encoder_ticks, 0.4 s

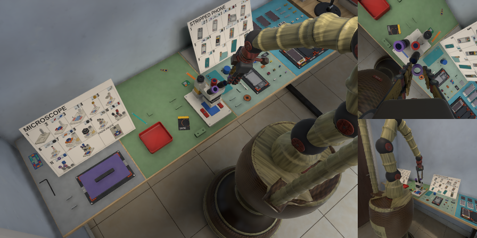R joints 14 -12 26 124 0 31 -56, 425 -100 1080, 18 -5 -98, 65 -75 16, 31. Torso joints 278. Base. Camera 119 619 2092, 29 -35 -89, -73 -68 3
2212,1908,2349,3460,2048,2399,1414,31,278,0,0,2048

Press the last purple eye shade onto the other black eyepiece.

2171,1918,2355,3455,2052,2387,1365,0,278,0,0,2048
